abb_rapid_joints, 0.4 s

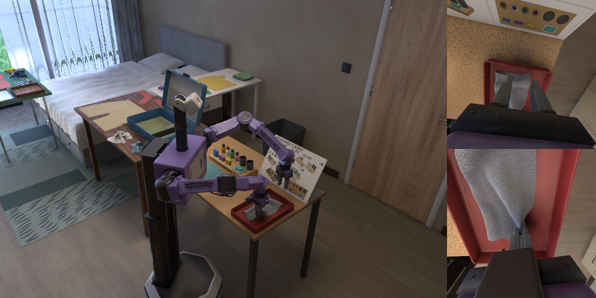R joints 104 -5 56 79 -47 -71 26, 467 75 877, 0 0 -100, 92 -39 0, 4. L joints 116 40 48 85 -43 -81 -67, 572 269 957, 0 0 -100, 84 -54 0, 38. Torso joints 775. Base. Camera 714 -1452 2207, -25 82 -51, 96 29 1
T_ROB_R: MoveAbsJ [103.7,-4.5,56.2,78.5,-47.4,-71.0,25.5], vmax, fine, tool0;
T_ROB_R: g_MoveTo 3.9;
T_ROB_L: MoveAbsJ [116.0,40.3,47.7,84.6,-43.3,-81.2,-67.2], vmax, fine, tool0;
T_ROB_L: g_MoveTo 38.5;
Set_torso [774.9];
Set_base [0.0,0.0,0.0];

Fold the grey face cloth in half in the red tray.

T_ROB_R: MoveAbsJ [106.9,-2.5,55.4,85.0,-48.0,-68.6,31.9], vmax, fine, tool0;
T_ROB_R: g_MoveTo 1.1;
T_ROB_L: MoveAbsJ [116.0,40.2,47.7,84.5,-43.2,-81.2,-67.2], vmax, fine, tool0;
